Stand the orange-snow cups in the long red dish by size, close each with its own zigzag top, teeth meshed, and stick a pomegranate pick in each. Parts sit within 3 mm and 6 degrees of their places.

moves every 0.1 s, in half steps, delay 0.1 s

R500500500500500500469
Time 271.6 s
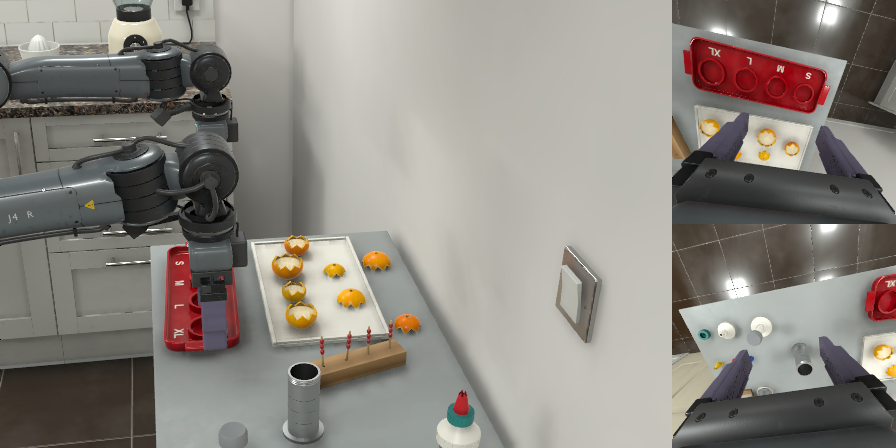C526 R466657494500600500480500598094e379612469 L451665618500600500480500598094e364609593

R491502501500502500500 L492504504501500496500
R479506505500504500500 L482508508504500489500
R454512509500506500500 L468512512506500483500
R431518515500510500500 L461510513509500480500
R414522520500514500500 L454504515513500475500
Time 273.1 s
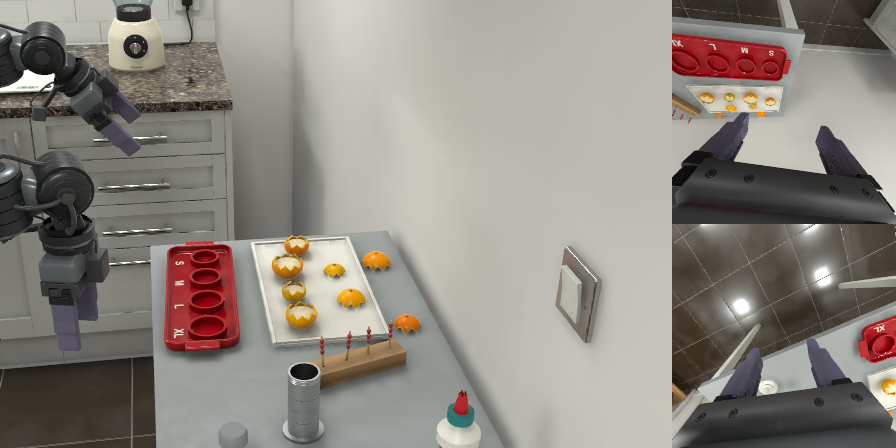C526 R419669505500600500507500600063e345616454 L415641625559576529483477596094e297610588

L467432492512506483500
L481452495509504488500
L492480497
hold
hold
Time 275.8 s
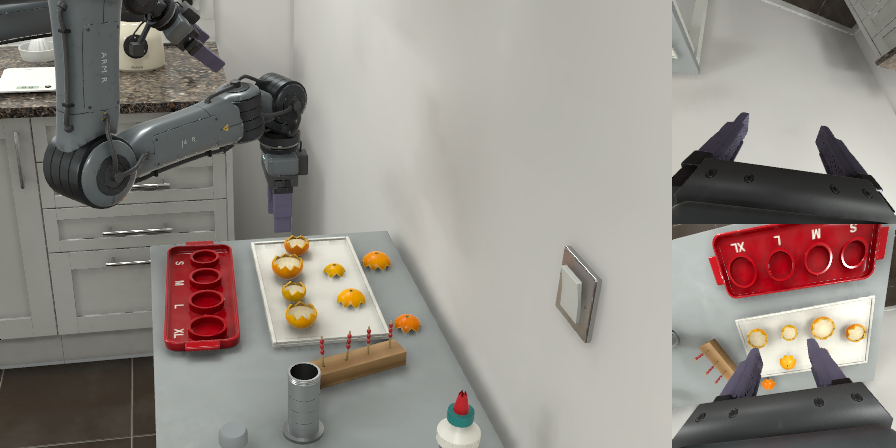C526 R484669596500600500480500598063e426616528 L442629708557566549459472587094e331603641

hold
hold
hold
hold
hold
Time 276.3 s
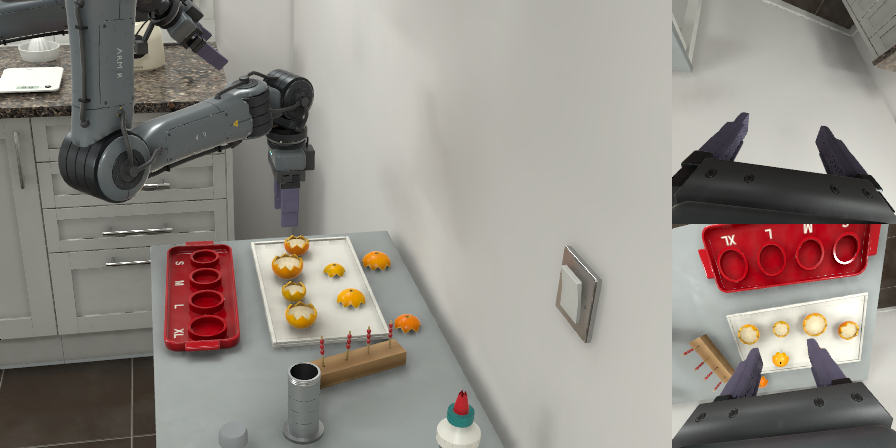C526 R485669598500600500479500598063e427616529 L442629710556566549458472586094e331603641

hold
R500502500 L500502500
R500510500e500510500 L500510500e500510500
R500524500e500526500 L500524500e500526500
R500540500e500538500 L500540500e500538500
R500550500e497542501 L500550500e501542498
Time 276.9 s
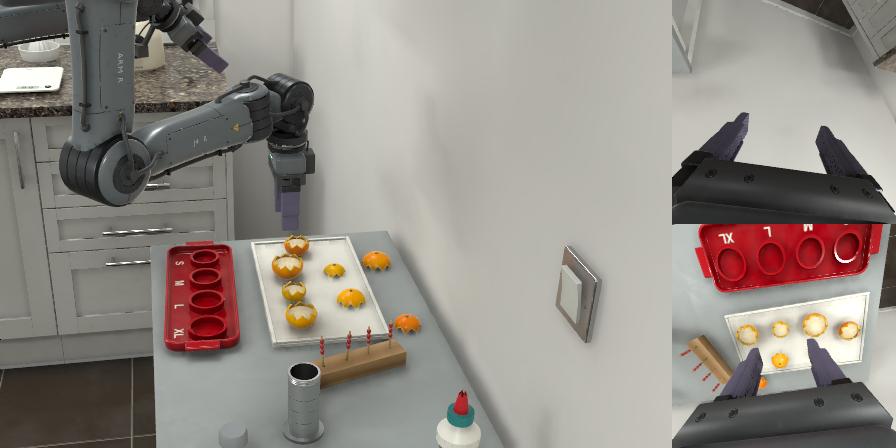C526 R485672598500600500479500598063e427619529 L442632710556566549458472586094e331606641

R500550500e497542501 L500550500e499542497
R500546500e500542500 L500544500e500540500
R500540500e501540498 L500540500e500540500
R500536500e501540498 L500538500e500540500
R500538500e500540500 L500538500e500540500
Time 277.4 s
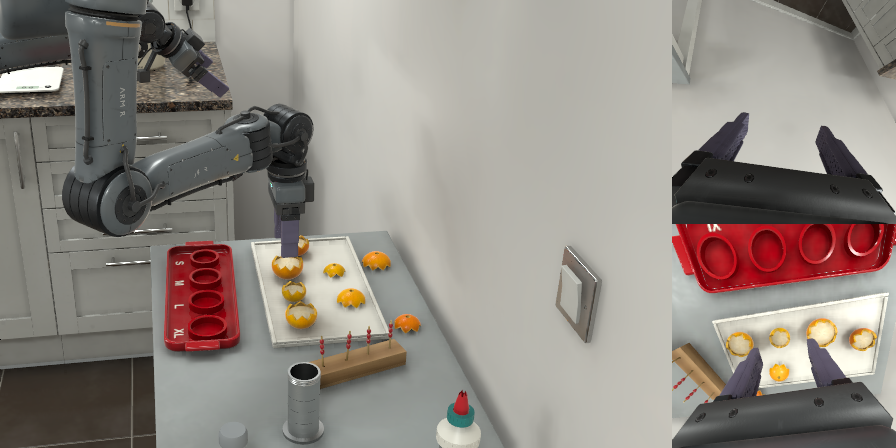C526 R485685599500600500479500598063e427630529 L442645710556566549458472586094e331617641

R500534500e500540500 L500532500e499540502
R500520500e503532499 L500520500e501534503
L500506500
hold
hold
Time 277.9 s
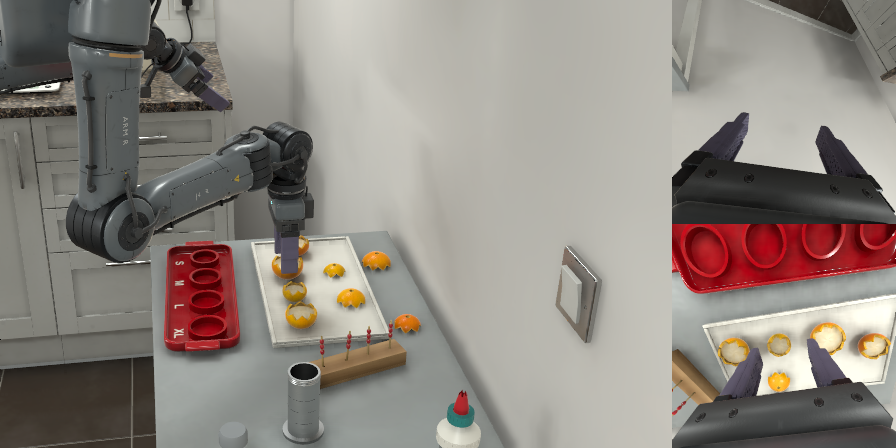C526 R485691598500600500479500598063e427639529 L442651710557566549458472586094e331626641

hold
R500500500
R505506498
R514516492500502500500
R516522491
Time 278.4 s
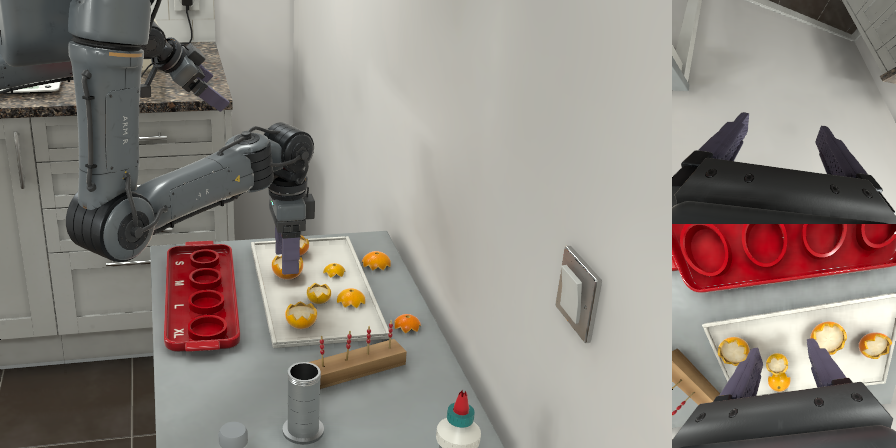C526 R486693598500600500480500598063e427639530 L442651710556566549458472586094e331626641

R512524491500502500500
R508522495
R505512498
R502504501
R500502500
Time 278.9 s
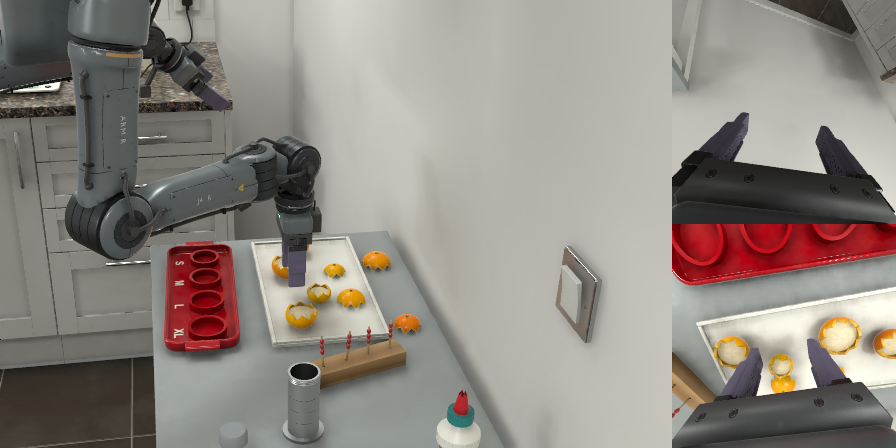C526 R488697596500600500480500598063e426639531 L442651710556566549458472586094e331626641

hold
hold
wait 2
R507492498
R518486498
R540490495
